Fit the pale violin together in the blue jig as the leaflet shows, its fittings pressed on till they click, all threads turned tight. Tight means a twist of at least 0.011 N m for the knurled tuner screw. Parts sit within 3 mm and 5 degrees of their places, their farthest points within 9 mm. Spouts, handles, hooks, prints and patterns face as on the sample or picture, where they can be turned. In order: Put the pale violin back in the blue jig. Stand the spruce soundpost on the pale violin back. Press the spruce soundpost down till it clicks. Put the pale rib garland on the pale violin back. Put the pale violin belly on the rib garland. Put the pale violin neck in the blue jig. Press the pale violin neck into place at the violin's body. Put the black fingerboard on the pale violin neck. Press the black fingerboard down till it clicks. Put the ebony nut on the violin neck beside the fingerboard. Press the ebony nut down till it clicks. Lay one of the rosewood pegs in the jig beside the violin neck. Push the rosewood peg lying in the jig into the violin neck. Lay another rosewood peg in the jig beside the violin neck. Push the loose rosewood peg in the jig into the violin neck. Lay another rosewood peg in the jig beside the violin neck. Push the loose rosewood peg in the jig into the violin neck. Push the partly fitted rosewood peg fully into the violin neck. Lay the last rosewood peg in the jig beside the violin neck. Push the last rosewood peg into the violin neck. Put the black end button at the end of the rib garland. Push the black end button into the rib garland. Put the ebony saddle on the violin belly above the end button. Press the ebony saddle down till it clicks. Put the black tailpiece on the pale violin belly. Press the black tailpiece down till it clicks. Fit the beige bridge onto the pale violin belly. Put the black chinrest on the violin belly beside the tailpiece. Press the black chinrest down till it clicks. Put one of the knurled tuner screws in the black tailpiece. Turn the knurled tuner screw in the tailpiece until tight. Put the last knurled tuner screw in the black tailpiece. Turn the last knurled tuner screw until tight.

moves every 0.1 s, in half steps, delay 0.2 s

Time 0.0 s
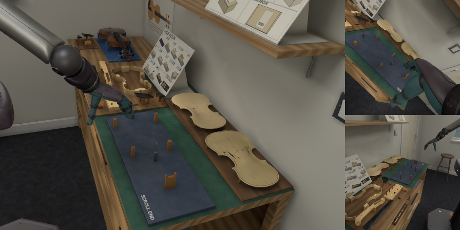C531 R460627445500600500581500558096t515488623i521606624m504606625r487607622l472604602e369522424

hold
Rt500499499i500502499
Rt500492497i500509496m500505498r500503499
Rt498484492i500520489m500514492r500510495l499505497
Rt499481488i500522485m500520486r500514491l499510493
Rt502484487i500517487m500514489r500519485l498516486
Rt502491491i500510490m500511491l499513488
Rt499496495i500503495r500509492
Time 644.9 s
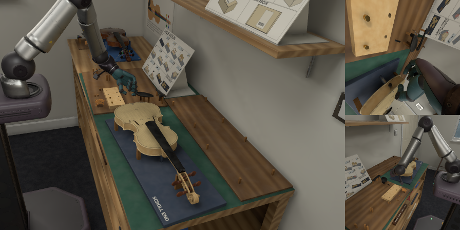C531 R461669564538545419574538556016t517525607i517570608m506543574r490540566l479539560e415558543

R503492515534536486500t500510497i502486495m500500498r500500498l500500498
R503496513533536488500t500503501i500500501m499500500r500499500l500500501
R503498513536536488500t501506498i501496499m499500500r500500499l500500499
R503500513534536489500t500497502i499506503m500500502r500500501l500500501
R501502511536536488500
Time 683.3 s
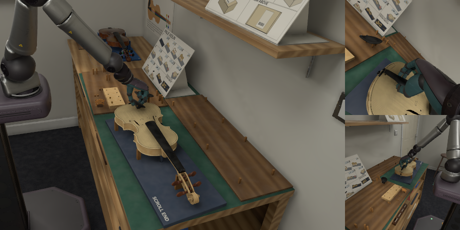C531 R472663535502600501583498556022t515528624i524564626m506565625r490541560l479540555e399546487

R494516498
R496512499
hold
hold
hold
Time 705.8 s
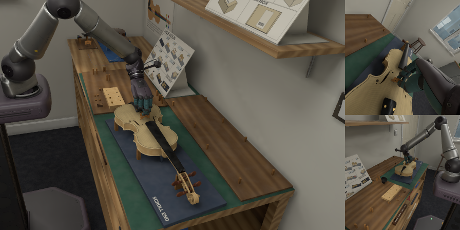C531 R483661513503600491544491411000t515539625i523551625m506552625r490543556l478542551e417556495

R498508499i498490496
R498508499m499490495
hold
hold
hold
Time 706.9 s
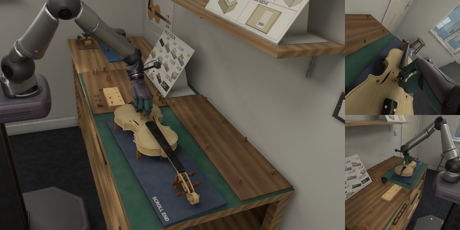C531 R484662513504600491544490411000t515540623i525551625m507552625r490543556l478542551e418556495

hold
hold
R496512499
hold
hold
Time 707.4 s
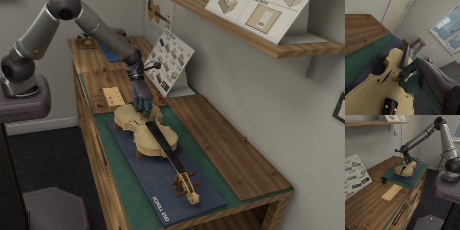C531 R483662513504600491544490411000t515541623i524552626m507552625r490543556l478542551e418557495

R497508500t503515495i498491497m499491496
R497506500t503513496i498492497m499492496
R497502500t503511496
R497500500t503511497i498493497m499493497
R497498500t503510497m499494497
R499496502i499494498
R499496502t503510497
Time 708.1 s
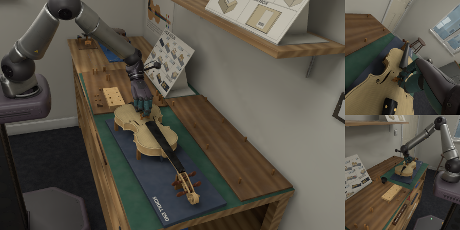C531 R483662513503600491544491411000t515540624i524551626m507552626r490543556l478542551e418556495

Rt503509497
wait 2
Rt502509497
R498500499t502507498i498496498m500496498
Rt501502499i499499499m500499499
Rt500499500i500501500m500501500
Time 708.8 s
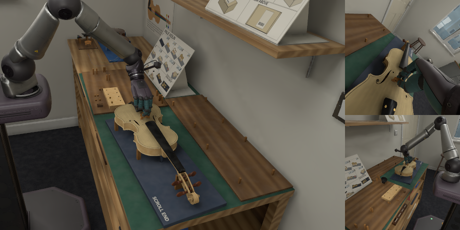C531 R483662514503600491544491411000t515539624i525551626m506552626r490543556l478542551e417556495

Rt500497500i501503500m500503500
Rt500495500i500505500m500505500
Rt500492500i500510500m500508500r500498503l500498503
Rt500496500i499507500r500497504l500499503
Rt500499500r500498506l500499504
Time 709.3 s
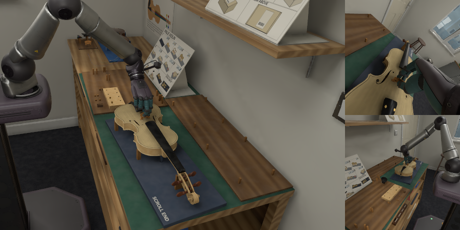C531 R483662513503600491544491411007t515535624i524556626m507557626r490543556l478542551e417556495

Rm500501500
Rl501498504
R497498500r500500502
R497490500r500500502l501499503
R497480500r500500502
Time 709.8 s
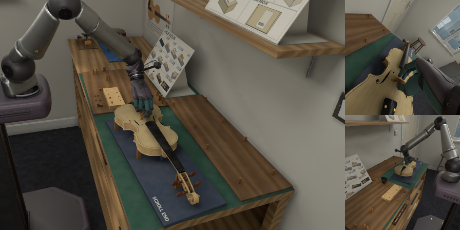C531 R483662513503600491544491411014t515532624i524561626m507562626r490540563l478539557e417556495

R497470500r500500502
R497464500l500500501
R497464503
R497470503
hold
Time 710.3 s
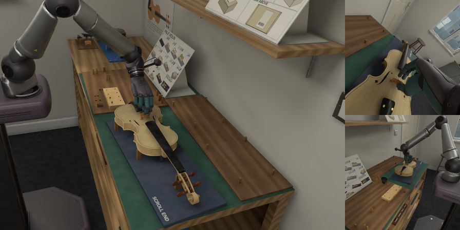C531 R483657514503600491544491411014t515532624i524561626m507562626r490540566l479539559e414554495

R497490500
hold
hold
R498498499
hold
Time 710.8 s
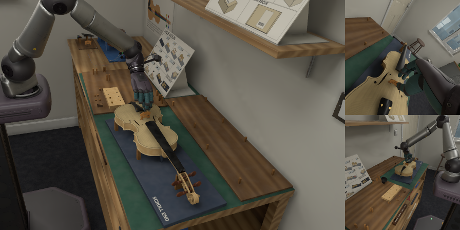C531 R483654514503600491544491411014t515532624i524561626m507562626r490540566l479539560e413553496

hold
Re499496507
Re492486529
Re484478549
Re478474562
Re479476565
Re479478565
R498498499e479482565
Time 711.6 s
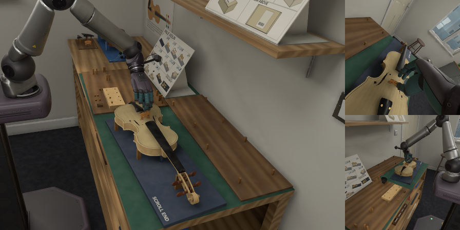C531 R483655514503600491544491411014t515532624i524561626m507562626r490540566l479539560e410549504

Re480486563
Re481488562
R499496502500496500500t500491500i500509500m500509500e482490555
R497492510500490500500t500479500i500521500m500521500
R495486522499480502500t500474500i500526500m500525500
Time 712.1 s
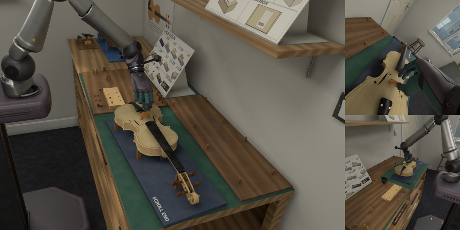C531 R483655514503600491544491411015t515532624i524562626m507562626r490540566l479539560e406546517

R494482536499468502500
R491482547499458502500
R490484554498452499500
R490488557497450497500
R489492558495450496500
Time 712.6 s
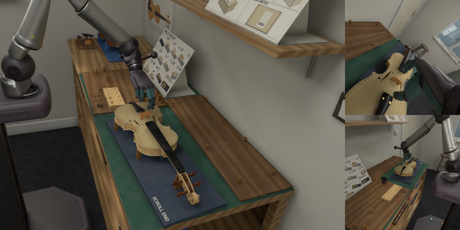C531 R482652520504600491560491420069t515505624i524589626m507589626r490540566l479539560e401543519

R490494557497450495500
R490496557497450495500
R489496555498450493500
R488498557498450493500
R490496557498450493500
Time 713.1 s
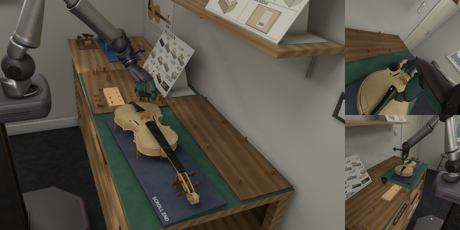C531 R481651532510599491583487446070t515504624i524589626m507589626r490540566l479539560e396541519

R489498555497450495500
R489498555497450495500
R489496555497450495500
R489496555498450493500
R490496554498450493500
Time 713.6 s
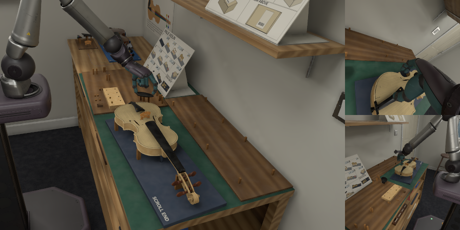C531 R480650543517598493596482477070t515504624i524589626m507589626r490540566l479539560e392539519

R490498554497450495500
R490498554495450496500
R489500555496450499500
R490500557496450502500
R492502555493450505500
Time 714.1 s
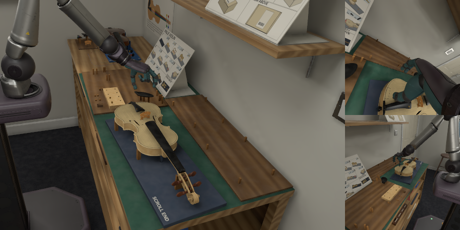C531 R479650554522598496597479508070t515504624i524589626m507589626r490540566l479539560e391539519

R493502553494452508500
R493504553492452509500
R495506555493452512500
R496504553492454514500
R496504546492462514500
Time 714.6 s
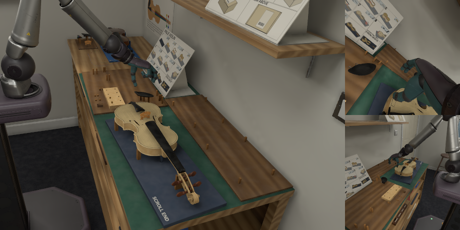C531 R477651566518598499588484544070t515504624i524589626m507589626r490540566l479539560e394540520

R494502539493468512500
R495502532494474511500
R496506530494474511500
R496512537492468514500
R495520545490462515500
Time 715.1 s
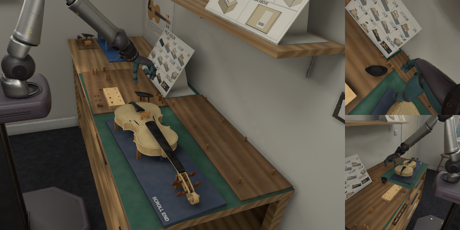C531 R476652575510599497575494565070t515504624i524589626m507589626r490540566l479539560e394541531

R495528550489456517500
R494540552489454517500
R495554555490454515500
R493566553493454512500
R494576549497458510500e569556532
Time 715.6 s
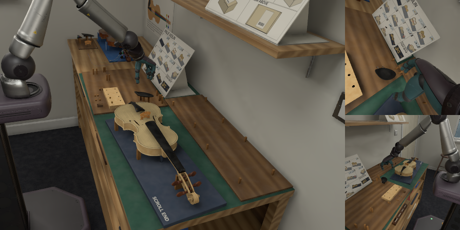C531 R475658584501600491555507584070t515504624i524589626m507589626r490540566l479539560e402547538

R494576539499464507500e564556526
R493564531499472504500e552546519
R495546519500482503500e538534510
R497526510
hold
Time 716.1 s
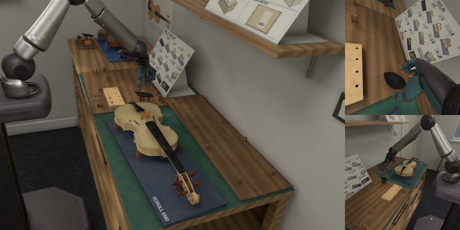C531 R474672593497599488531512594070t515504624i524589626m507589626r490540566l479539560e414557543

R500504500500498500500
R498500499
hold
hold
hold
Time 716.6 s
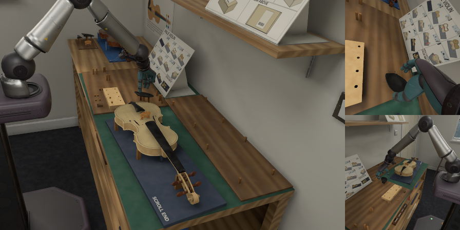C531 R474674594497599488528513595070t515504624i524589626m507589626r490540566l479539560e415558543

hold
hold
R500498497
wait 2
R499508494
R499516494
R499528492
R498534493501500498500
R498532493
R498528493
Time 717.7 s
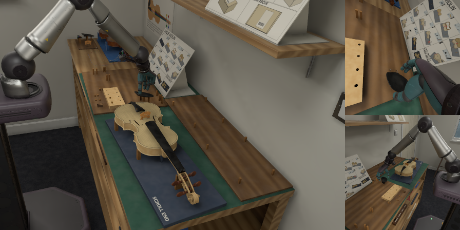C531 R474678594497599488528513595070t515504624i524589626m507589626r490540566l479539560e417560543

hold
R500508497
hold
hold
hold
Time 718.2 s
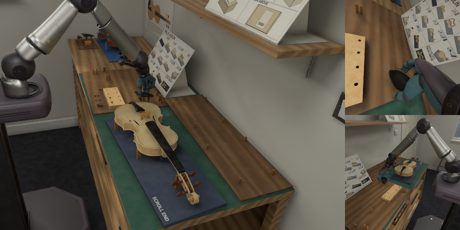C531 R474682593497599488528512595070t515504624i524589626m507589626r490540566l479539560e419562542

Rt500506500i500496500m499495500
hold
Rt500505500i500496500m500495500
Rt500505500i500496500m500495500
Ri500496500m500495500
Rt500504500i500496500m500494500
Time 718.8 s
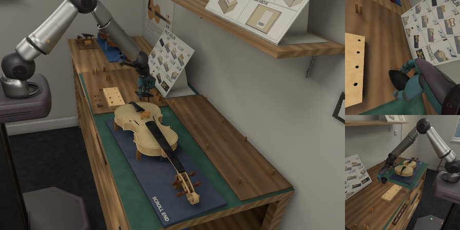C531 R474682593498599488528512595058t515511624i524584626m506583626r490540566l479539560e419562542

Rt500499500i500500499m500494500
Rm500499500
Rt500505500i500498500m500499499r500500499l500500499
Rt500511499i500496500m500498498r500500497l501500497
Rt500509499m500496498
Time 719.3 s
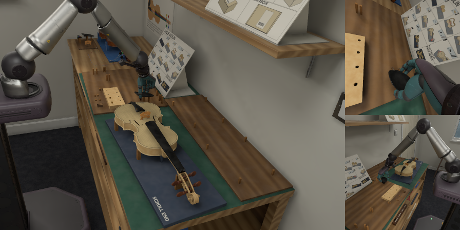C531 R474682593497599488528512595054t515511624i524583625m506578626r490540566l478539559e419562542

Rt500508499i499494500m500494499r500500497l501501497
Rr500500497l501501497
hold
Rt501508500i500495500r500500497l500500498
hold
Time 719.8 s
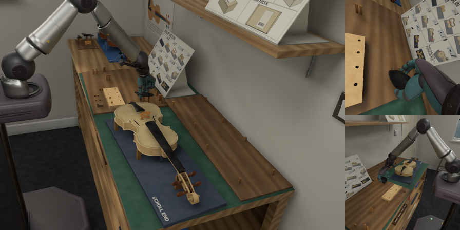C531 R474682593497599488528512595051t515513624i523581625m506576625r490540561l479540555e419562542

Rm500497500r500501497l500500498
R500492497
R497482497
R499462492m500496499r500501499l500501499
R500442484
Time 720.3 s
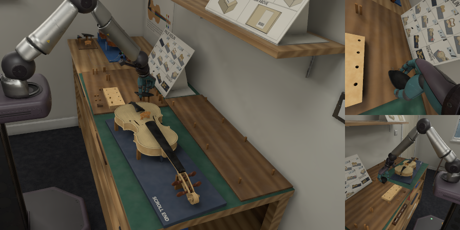C531 R474681593497599488528512595050t515513625i524582625m506576626r490541558l479540552e419561542

R504420467500498500500
R506404448502496501500r499501499l500501499
R508398427
R510402408502494501500e457454455
R511418394499494502500e464462453
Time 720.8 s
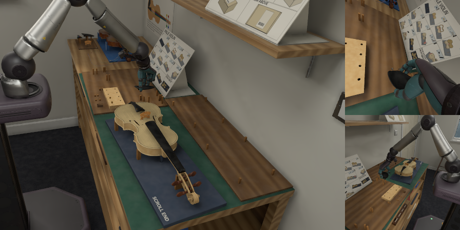C531 R475668588498599488527512596050t515514625i524582625m506576625r490542556l478541551e414555539

R513442379499492502500e478472451
R514466370499492502500
R515488366502492501500
R515508373502494501500
R511524388502494501500
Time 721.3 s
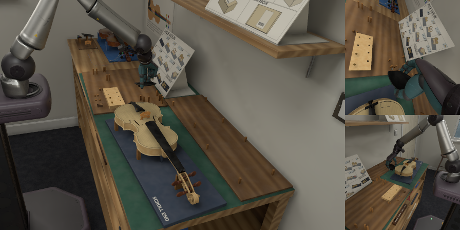C531 R478655563498599488522512597050t515514625i524582625m506576625r490542556l478542551e407547527

R507532411
R505530437500496500500
R503522461
R501512480
R499506492
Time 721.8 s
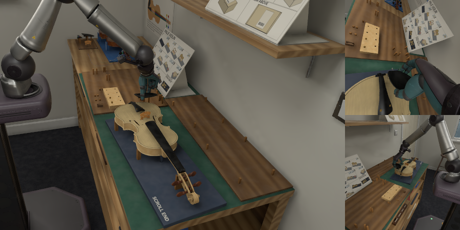C531 R480660547497599489519511598050t515514625i524582625m506576625r490542556l478542551e411549520

hold
hold
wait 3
R500502497499502507500
R500506497500504513500
R503514497501508521500
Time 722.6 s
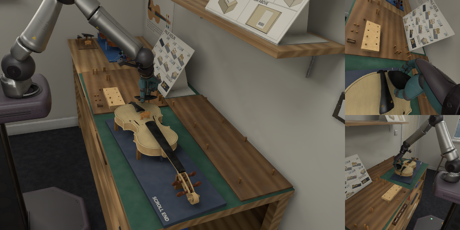C531 R480661545497599489518511598050t515514625i524582625m506576625r490542556l478542551e413550520

R503518497503510525500
R501518498502508522500
R500514497
R498512499
R498510499
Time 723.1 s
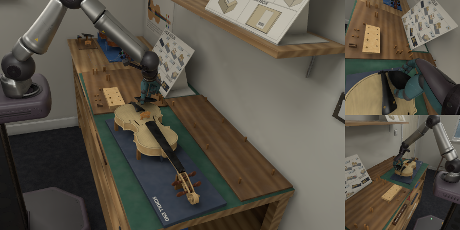C531 R480664545483598490521513597050t515514625i524582625m506576625r490542556l478542551e418554520

hold
hold
Rt501509499i499494499r500501499
hold
hold
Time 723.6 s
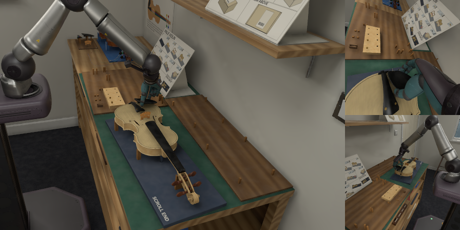C531 R480666545482598490522513597049t515514625i524581625m506575625r490542556l478542551e419555520

R498500499
R498502499
Rt500507499i500495500m500495499
R498502499t499504499i500497500m500496499
Rt500501500i500499500m500499500
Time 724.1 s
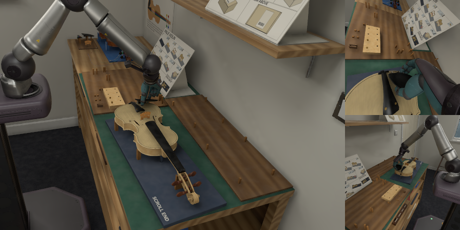C531 R480666545482598490522514597040t516521624i523578625m506573625r490543556l478542551e419555520

Rt500497500i500502499m500503500
Rt501495501i500504500m500505501
Rt501494500i500505500m500507500
Rt500489500i500510500m500512500r500498504l500499504
Rt499490500i500508500m500510500l500499503
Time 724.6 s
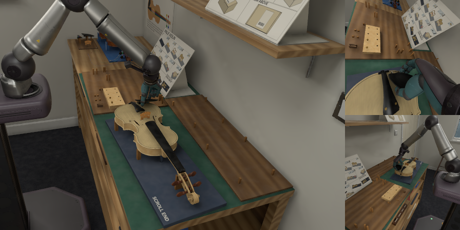C531 R480666545482598490522513597045t516518624i524581625m506576625r490543556l478542551e420556520

Ri500504500r500498507l501498505
Rt499495500i500499500l500500503
Rt499495500m500501500r500500504l500501503
Ri500499501r500500502l500500502
Rt500495501r500500502
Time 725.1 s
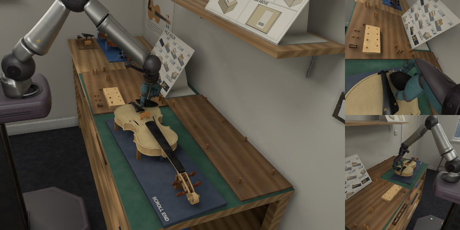C531 R480666545482598490522513597063t515509624i524588625m506587625r490540563l478540556e420556520

Rt500494500r500500502
Rl501500501
hold
Rt501493500
Rl500499501
Rt501493500
Rt501492500
R497500495502500501500t501492499
R499500494504500501500
R502500491510500500500t502491499
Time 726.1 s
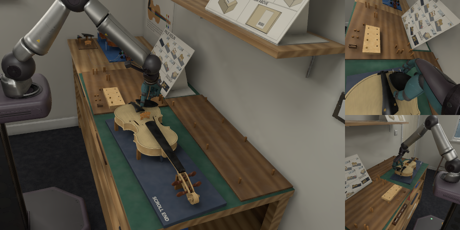C531 R480666545482598491522513597064t514508625i524587626m506587625r490540566l478539559e420556520

R505500491514498498500
R506500489517498498500
R508502491517496498500
R508502491517498498500t500492499
R508500491517496498500e515516481
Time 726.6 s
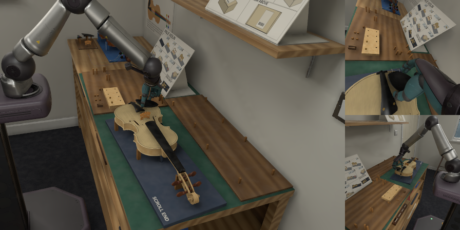C531 R481666545482598499521505598066t516506624i524587626m506587625r490540566l478539559e421557516

R506500492517498498500
hold
Rt500496500
Rt499498500
hold
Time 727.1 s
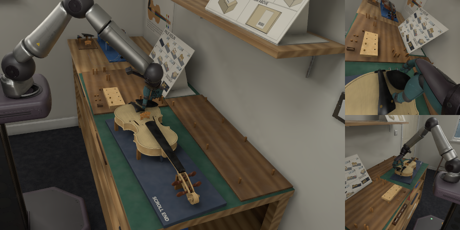C531 R483666544483598507519496598070t516503624i524587626m506587625r490540566l478539559e423559513

Rt499499500
hold
Rt498500500
Rt498501500
hold
Rt498502500
Rt498504500i500498500m500498500
R499502502t499505501i500499500r500500499
R499504504t499508501i500499500m500497500r500500497l501500498
Rt500508500i500499500m500497500
Rr500500497l501500497
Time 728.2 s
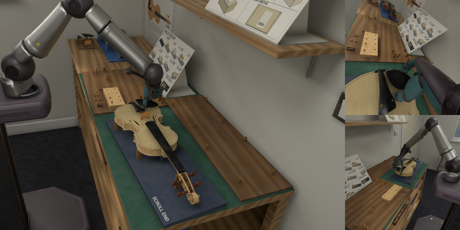C531 R483666544483598507519496598066t516505625i523586626m506586625r490540566l478539559e423559513

Ri500498500m500498500r500500497
Rt499505500i500497500m500497500r500500497l500500498
Rt499505500i500497500r500501498l500501498
Rt499506500i500497500m500497500r500501498
Rt500506500i500497500m500497500l500501499
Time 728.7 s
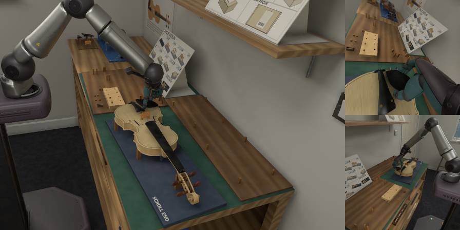C531 R483666544483598507519496598057t516511624i523583626m506582625r490540561l479539555e424559514

Ri500497500m500497500r500501499l500501499
Rt500506499i500497499m500497499
Rm500496499
Rt500506500i500498500
Ri500498500m500496500
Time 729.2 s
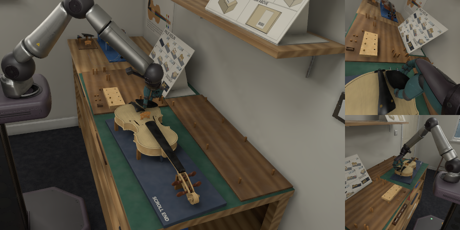C531 R483666544483598507519496598050t516515624i523579625m506579625r490542559l478541554e424559514

hold
Ri500498500
Rt500505499i500497500m500497499
Rt500505499m500497499
R499502502500498500500i500497500m500497500
